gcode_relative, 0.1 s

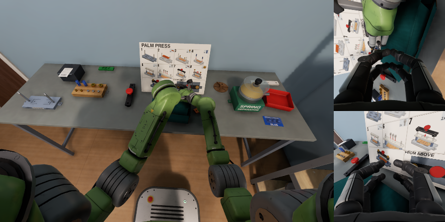R 678 -9 102, 73 59 -33, 53 -81 -25, 18, tips 18 -17 146, 18 17 147, -18 17 146, -18 -18 147. L 547 19 161, 62 -1 -79, -79 2 -62, 0, tips 18 8 146, 18 -5 146, -18 -6 146, -18 6 146. Base. Head 3 54. Camera 105 4 674, 58 3 -81, 5 -100 0

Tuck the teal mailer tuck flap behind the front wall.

T1 G91 G1 X2.4 Y-4.1 Z4.7 A0.0 B1.6 C0.2 S18.2
T2 G91 G1 X-2.9 Y-0.2 Z-9.4 A0.0 B0.0 C0.0 S0.4
T2 M100 (middle) 0.0 -1.3 -0.4
